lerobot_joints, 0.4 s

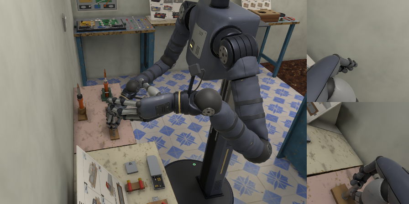R joints 9 23 -42 96 22 -32 1, 484 -30 57, 25 21 -95, 72 61 33, 6, tips 15 36 124, 24 56 125, 7 57 125, -10 40 61, -21 40 55. L joints -8 36 40 134 74 -58 82, 458 333 494, 55 -83 -5, -82 -55 16, 96, tips 15 12 123, 21 -106 124, 4 -106 125, -13 -107 122, -28 -104 102. Torso joints 842. Base. Camera 532 914 873, -20 -79 -58, -97 22 3
{"right_j1.pos": 8.7, "right_j2.pos": 23.2, "right_j3.pos": -41.9, "right_j4.pos": 96.5, "right_j5.pos": 22.3, "right_j6.pos": -31.5, "right_j7.pos": 0.9, "right_grip.pos": 6, "right_thumb_x.pos": 15.4, "right_thumb_y.pos": 35.9, "right_thumb_z.pos": 124.1, "right_index_x.pos": 24.3, "right_index_y.pos": 56.0, "right_index_z.pos": 125.3, "right_middle_x.pos": 6.6, "right_middle_y.pos": 57.2, "right_middle_z.pos": 125.1, "right_ring_x.pos": -9.9, "right_ring_y.pos": 40.3, "right_ring_z.pos": 61.5, "right_little_x.pos": -20.7, "right_little_y.pos": 39.5, "right_little_z.pos": 55.4, "left_j1.pos": -8.1, "left_j2.pos": 35.8, "left_j3.pos": 40.4, "left_j4.pos": 133.8, "left_j5.pos": 73.9, "left_j6.pos": -58.4, "left_j7.pos": 81.8, "left_grip.pos": 100, "left_thumb_x.pos": 15.0, "left_thumb_y.pos": 12.0, "left_thumb_z.pos": 123.1, "left_index_x.pos": 21.1, "left_index_y.pos": -105.6, "left_index_z.pos": 124.2, "left_middle_x.pos": 4.0, "left_middle_y.pos": -106.2, "left_middle_z.pos": 125.3, "left_ring_x.pos": -12.6, "left_ring_y.pos": -106.9, "left_ring_z.pos": 121.5, "left_little_x.pos": -28.1, "left_little_y.pos": -104.4, "left_little_z.pos": 102.2, "t1.pos": 841.8, "forward.pos": 0.0, "left.pos": 0.0, "turn_left.pos": 0.0}

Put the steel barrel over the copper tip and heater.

{"right_j1.pos": 9.5, "right_j2.pos": 24.8, "right_j3.pos": -39.9, "right_j4.pos": 104.4, "right_j5.pos": 22.5, "right_j6.pos": -39.2, "right_j7.pos": 3.1, "right_grip.pos": 0, "right_thumb_x.pos": 16.4, "right_thumb_y.pos": 44.8, "right_thumb_z.pos": 121.3, "right_index_x.pos": 23.1, "right_index_y.pos": 51.4, "right_index_z.pos": 123.6, "right_middle_x.pos": 6.0, "right_middle_y.pos": 53.4, "right_middle_z.pos": 123.3, "right_ring_x.pos": -9.9, "right_ring_y.pos": 41.3, "right_ring_z.pos": 58.0, "right_little_x.pos": -20.7, "right_little_y.pos": 39.8, "right_little_z.pos": 52.9, "left_j1.pos": -8.1, "left_j2.pos": 35.8, "left_j3.pos": 40.4, "left_j4.pos": 133.8, "left_j5.pos": 73.9, "left_j6.pos": -58.4, "left_j7.pos": 81.9, "left_grip.pos": 100, "left_thumb_x.pos": 15.0, "left_thumb_y.pos": 12.0, "left_thumb_z.pos": 123.1, "left_index_x.pos": 21.1, "left_index_y.pos": -105.6, "left_index_z.pos": 124.2, "left_middle_x.pos": 4.0, "left_middle_y.pos": -106.2, "left_middle_z.pos": 125.3, "left_ring_x.pos": -12.6, "left_ring_y.pos": -106.9, "left_ring_z.pos": 121.5, "left_little_x.pos": -28.1, "left_little_y.pos": -104.4, "left_little_z.pos": 102.2, "t1.pos": 841.8, "forward.pos": 0.1, "left.pos": 0.0, "turn_left.pos": 0.0}
